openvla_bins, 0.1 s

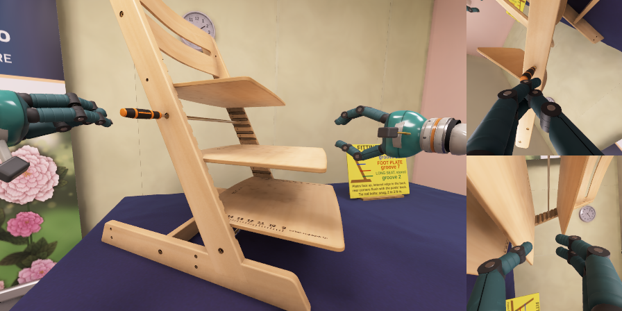R 267 -55 464, -51 -13 85, 2 -99 -14, 36, tips 0 -28 146, 12 26 146, -12 26 147. L -247 -60 338, 45 -15 88, -74 49 47, 0, tips 0 -25 141, 12 -13 152, -12 -9 149. Base. Head -4 8. Camera 361, 0 -99 -13

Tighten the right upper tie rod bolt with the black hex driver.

128 140 131 128 128 128 74 128 128 128 128 128 128 128 128 128 128 128 128 128 128 128 0 128 128 128 128 128 127 128 128 128 128 128 128 128 128
